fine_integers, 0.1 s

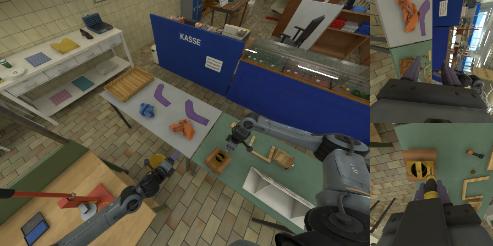R 367 -422 274, 0 1 -100, 49 -87 -1, 30. L 429 -68 383, 49 -74 -47, 7 -50 86, 51. Base. Camera 222 -29 1057, 48 -22 -85, -42 -91 0
36687,-42238,27443,-30320,-7992,29,2991,42918,-6769,38289,20590,3813,4896,5150,0,0,0

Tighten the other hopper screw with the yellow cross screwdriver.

36683,-42249,27445,-27558,-14965,44,33,42914,-6772,38270,20591,3812,4894,5150,2,5,-2
